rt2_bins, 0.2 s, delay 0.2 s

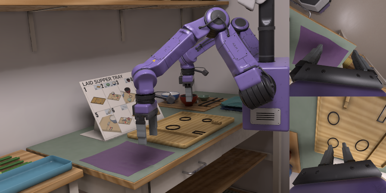R 428 -178 928, 1 -4 -100, -15 99 -5, 30. L 418 422 923, 0 0 -100, 0 100 0, 94. Base. Camera -33 1514 1304, 38 -91 -20, -93 -37 -7

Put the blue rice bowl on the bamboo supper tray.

0 146 94 129 124 127 138 174 128 128 128 128 128 128 0 128 128 128
